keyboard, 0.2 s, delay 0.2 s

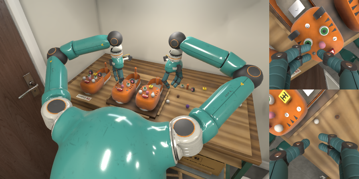R 172 514 678, 0 100 0, 89 0 45, 17, tips 0 -18 145, 12 17 147, -12 17 146. L -100 530 759, 0 100 0, 41 0 -91, 11, tips 0 15 145, 12 -15 146, -12 -13 146. Base. Camera 678, -2 62 78, 100 3 0

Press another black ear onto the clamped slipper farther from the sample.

R> d35 f18 w27 e3 z4 L> a30 r7 w34 q9 z4
